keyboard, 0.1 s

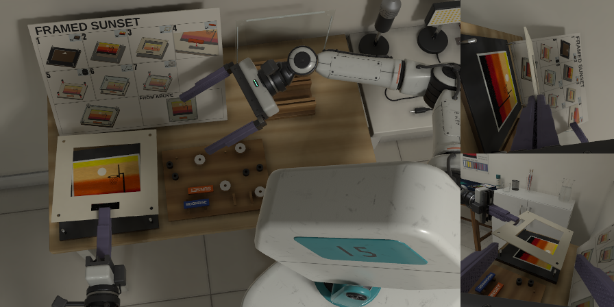R -71 1149 550, -86 32 -40, -42 0 91, 128. L -273 1217 362, -8 15 99, 0 -99 15, 2. Base. Camera 2131, 0 92 38, 100 0 0

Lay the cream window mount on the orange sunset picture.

L> a2 f7 s1 k1 q1 x2
